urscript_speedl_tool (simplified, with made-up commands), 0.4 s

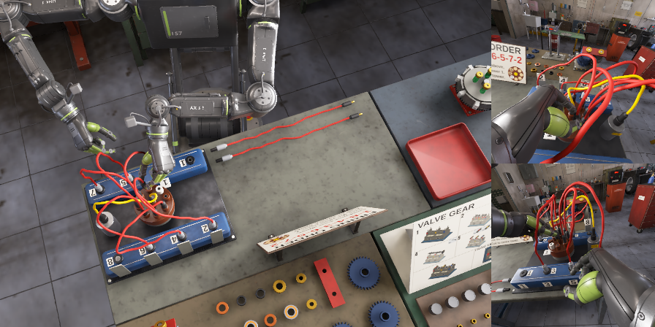R -405 1308 627, 71 70 2, 4 -1 -100, 12, tips 15 27 125, 15 66 125, 6 43 74, -10 40 66, -21 39 59. L -287 1276 490, -54 72 -44, -65 -2 76, 3, tips 16 -34 125, 16 -58 126, 7 -45 63, -10 -43 56, -22 -42 50. Base. Camera 1458, 0 92 40, 100 0 0

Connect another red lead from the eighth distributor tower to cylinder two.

right: speedl(in_tool([0.000, 0.000, 0.000, 0.00, 0.00, 0.00]), a=5)
right: rq_move(222)
right: set_thumb([0.000, 0.000, 0.000])
right: set_index([0.000, 0.000, 0.000])
right: set_middle([0.000, 0.000, 0.000])
right: set_ring([0.000, 0.000, 0.000])
right: set_little([0.000, 0.000, 0.000])
left: speedl(in_tool([-0.025, 0.003, 0.001, 0.00, 0.00, 0.00]), a=5)
left: rq_move(255)
left: set_thumb([0.000, 0.000, 0.000])
left: set_index([0.000, 0.000, 0.000])
left: set_middle([0.000, 0.000, 0.000])
left: set_ring([0.000, 0.000, 0.000])
left: set_little([0.000, 0.000, 0.000])
set_base([0.000, 0.000, 0.000])
